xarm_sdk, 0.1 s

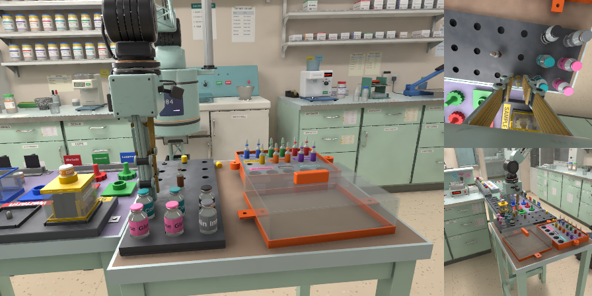R 998 22 55, 0 -1 -100, 100 -1 0, 27. Base. Camera 1572 137 306, -96 8 -29, 9 100 -3
arm.set_servo_cartesian([998.3, 22.0, 55.4, 179.9, 0.3, 89.4])
arm.set_gripper_position(130)
base.move(0.0, 0.0, 0.0)

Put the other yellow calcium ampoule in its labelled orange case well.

arm.set_gripper_position(53)
base.move(0.0, -0.2, 0.0)
